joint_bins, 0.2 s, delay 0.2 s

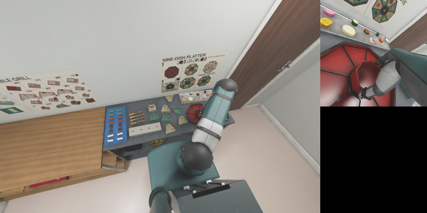R joints 43 71 99 -28 2, 474 -362 56, 3 0 -100, 72 -70 2, 56, tips 16 0 124, 15 97 126, 6 44 63. Torso joints 865. Base. Camera 10 158 985, 55 -11 -83, -20 -98 0

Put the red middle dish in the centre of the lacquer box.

128 129 127 128 128 109 128 128 128 128 128 128 128 128 128 128 128 128 128
